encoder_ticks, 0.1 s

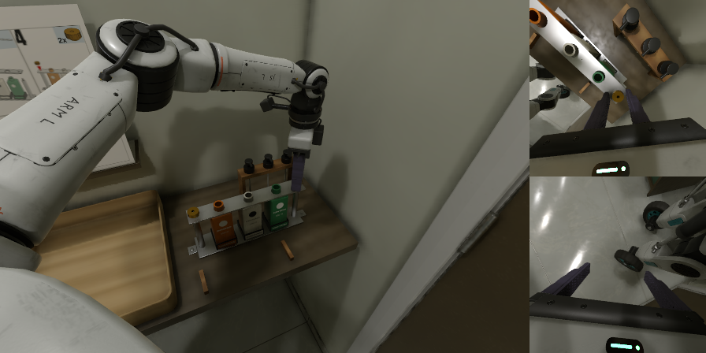R joints -48 5 27 59 -111 48 -16, -136 -317 484, 2 35 -94, 89 42 18, 128. L joints 103 24 -123 57 -64 74 136, 605 236 941, 1 0 -100, 94 33 0, 38. Torso joints 391. Base. Head 32 40. Camera 142 45 1370, 65 41 -64, 53 -85 0
1501,2108,2360,2719,782,2589,1863,128,3224,2317,647,2702,1319,2891,3595,38,391,0,0,2048,2413,2504

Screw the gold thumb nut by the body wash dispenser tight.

1501,2108,2360,2719,782,2589,1864,128,3219,2313,651,2687,1324,2899,3585,0,391,0,0,2048,2413,2504
